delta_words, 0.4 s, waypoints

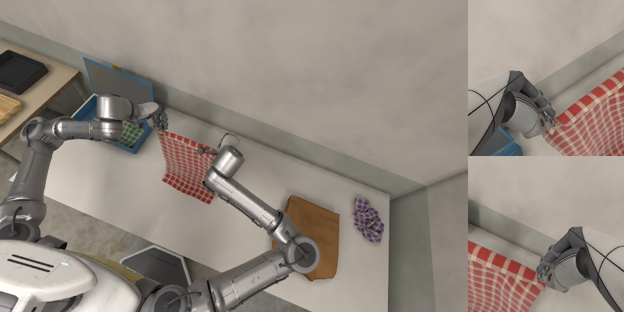R 51 771 432, -19 97 14, 37 -6 93, 0, tips 18 49 133, 25 57 135, 6 57 135, -11 52 131. L -186 772 525, 23 97 -7, -51 6 -86, 0, tips 18 -45 133, 24 -59 136, 6 -56 135, -11 -52 132. Base. Camera 1982, 12 87 47, 99 -14 0

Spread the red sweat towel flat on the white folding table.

R right 10 down 30 away 30 tipleft 2t501514494i498491497m500496498r500500500 L right 10 down 30 away 30 tipnear 1 tipright 1 open 1t502482492i498514495m500505497r500500500 B500500500
